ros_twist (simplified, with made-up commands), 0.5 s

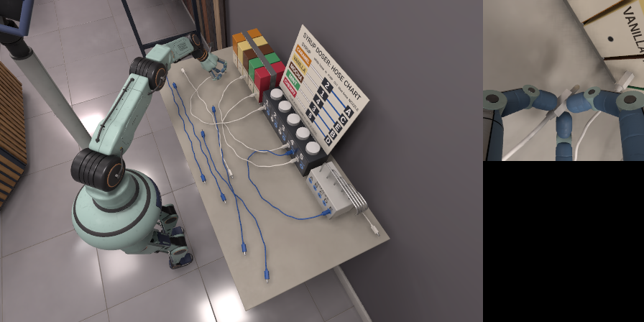R 596 499 57, 53 -6 -85, 30 -92 25, 14, tips 0 -16 132, 11 6 131, -13 8 132. Base. Camera 246 -564 1086, 20 45 -87, 91 -40 -1

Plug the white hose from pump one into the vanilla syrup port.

twist: {linear: {x: 0.077, y: 0.005, z: 0.008}, angular: {x: -0.04, y: -0.28, z: 0.11}}
gripper: {position: 0.000}
thumb: {thumb_x: 0.000, thumb_y: 0.004, thumb_z: 0.000}
index: {index_x: -0.004, index_y: -0.002, index_z: -0.003}
middle: {middle_x: 0.004, middle_y: -0.002, middle_z: -0.002}
cmd_vel: {linear: {x: 0.000, y: 0.000}, angular: {z: 0.000}}
